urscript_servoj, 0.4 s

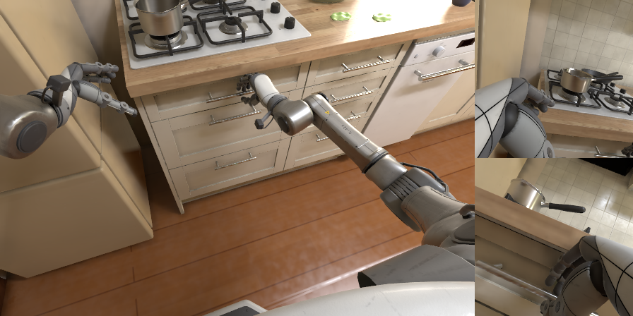R joints 22 38 -17 81 -147 8 -159, 771 -264 805, 69 28 -67, 70 -1 72, 17, tips 15 30 134, 24 66 135, 6 60 133, -11 65 130. L joints 34 37 -16 118 -144 64 -105, 639 66 999, 31 -73 -62, -95 -24 -19, 104, tips 9 10 133, 25 -112 135, 7 -113 135, -11 -113 131. Torso joints 667. Camera 129 -26 1357, 57 -19 -80, -32 -95 0
servoj([0.3804, 0.6562, -0.2964, 1.4069, -2.5737, 0.1466, -2.7811]) # right
rq_move(214) # right
set_thumb([0.015, 0.030, 0.134]) # right
set_index([0.024, 0.066, 0.135]) # right
set_middle([0.006, 0.060, 0.133]) # right
set_ring([-0.011, 0.065, 0.130]) # right
servoj([0.5899, 0.6511, -0.2834, 2.0659, -2.5072, 1.1135, -1.8298]) # left
rq_move(0) # left
set_thumb([0.009, 0.010, 0.133]) # left
set_index([0.025, -0.112, 0.135]) # left
set_middle([0.007, -0.113, 0.135]) # left
set_ring([-0.011, -0.113, 0.131]) # left
set_torso([0.667])

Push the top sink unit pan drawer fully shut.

servoj([0.2280, 0.6661, -0.1567, 1.7007, -2.5954, 0.3353, -2.7881]) # right
rq_move(140) # right
set_thumb([0.014, 0.023, 0.134]) # right
set_index([0.025, 0.078, 0.136]) # right
set_middle([0.006, 0.095, 0.133]) # right
set_ring([-0.011, 0.079, 0.131]) # right
servoj([0.5893, 0.6513, -0.2848, 2.0591, -2.5063, 1.1083, -1.8326]) # left
